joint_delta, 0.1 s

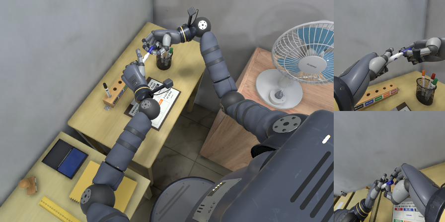R joints 34 22 13 81 85 -87 26, 595 -239 251, -16 96 -25, 99 14 -6, 3, tips 19 33 107, 18 57 108, 7 45 63, -10 43 56, -22 42 51. L joints 54 0 -75 83 -22 -52 111, 615 -208 186, 51 -63 -58, -82 -15 -55, 0, tips 63 -95 82, 22 -42 64, 5 -47 63, -12 -44 55, -29 -45 53. Torso joints 643. Base. Camera 192 112 869, 28 -34 -90, -72 -70 4

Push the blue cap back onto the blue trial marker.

R500500500500500500500497t500510496i503487491m500500500r500500500l500500500 L502490502491501499498500t499501502i500498497m500499497r500499499l500500500 B500500500
